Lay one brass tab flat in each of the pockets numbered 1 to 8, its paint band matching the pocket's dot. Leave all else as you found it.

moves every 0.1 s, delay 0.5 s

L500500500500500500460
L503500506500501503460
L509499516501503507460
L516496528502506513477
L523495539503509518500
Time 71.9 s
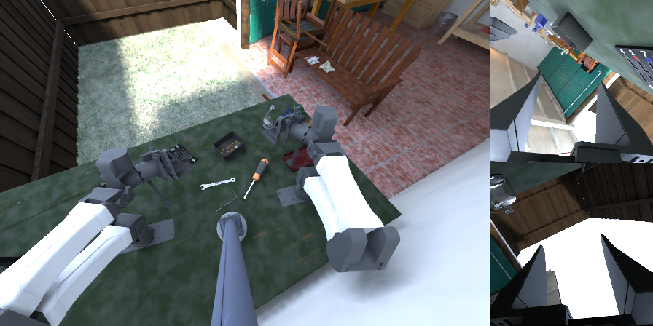C561 R525625357431524569427481434075 L449631321562530573424547545075

L526499545502511522500
L527502547501512524500
L527504545501513524500
L527505545501515525500
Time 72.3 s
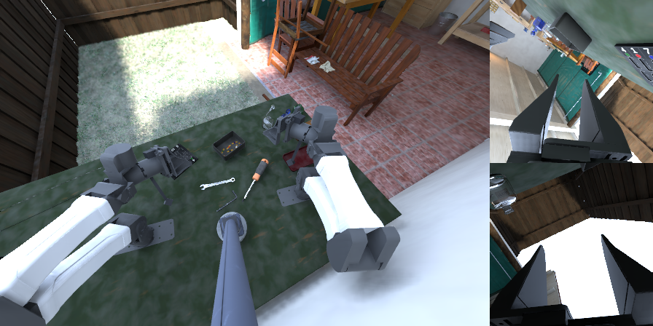C561 R525625357431524569427481434075 L452631326562535570422541548028

L524507539501514522500
L519506531500511518500
L512506519500508512500
L506503510
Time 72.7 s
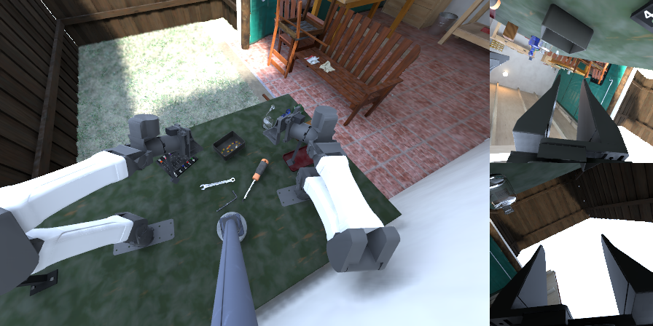C561 R525625357431524569427481434075 L462630344560550563423516561028

hold
hold
L501502501
L504510503
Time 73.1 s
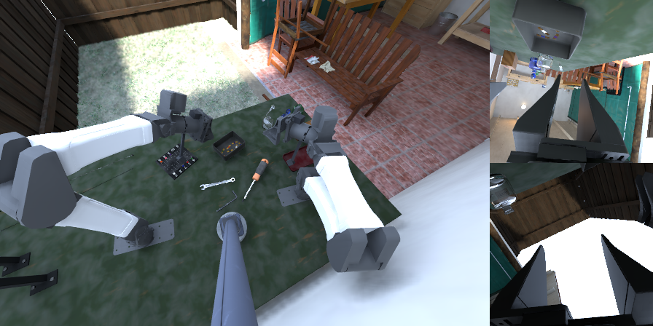C561 R525625357431524569427481434075 L470631356556562555431498573028

L507520505499499500500
L509529507
L509534508
L509532507
L507527505
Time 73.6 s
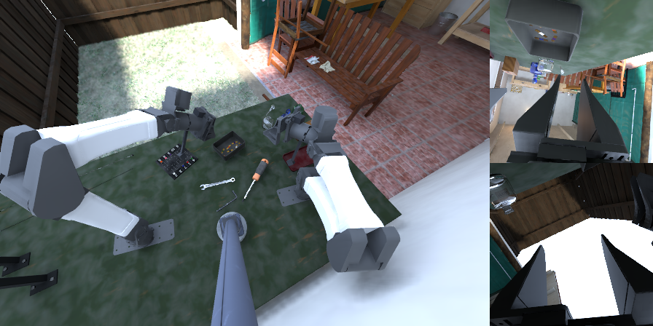C561 R525625357431524569427481434075 L470632357556563554432497574028

L505520503
L503515502
L502510501
hold
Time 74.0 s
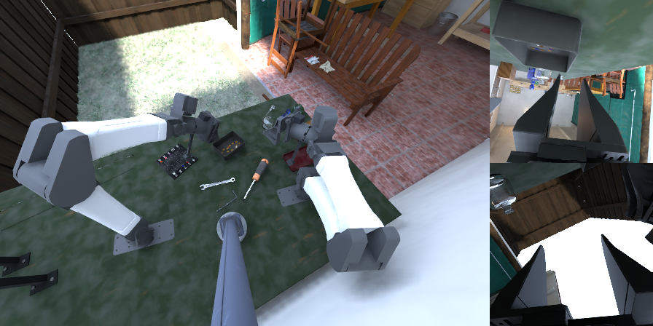C561 R525625357431524569427481434075 L474642360555563554432497573028

hold
hold
L500503499500500500472
hold
